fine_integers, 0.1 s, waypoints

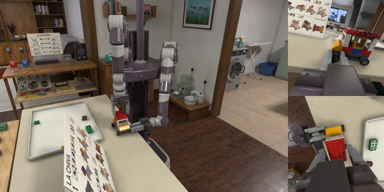R 279 -304 119, -2 1 -100, -3 -100 -1, 74. L 326 -259 22, -2 -100 1, -100 2 -1, 27. Base. Camera 1193 -638 662, -80 43 -41, 47 88 1
27894,-30444,11934,-31296,417,334,7386,32562,-25914,2226,11883,-12153,12062,2673,0,0,0

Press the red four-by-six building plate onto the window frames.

25943,-30405,11779,-31257,422,426,7386,32626,-25895,2156,11965,-12172,12143,0,18,-5,7
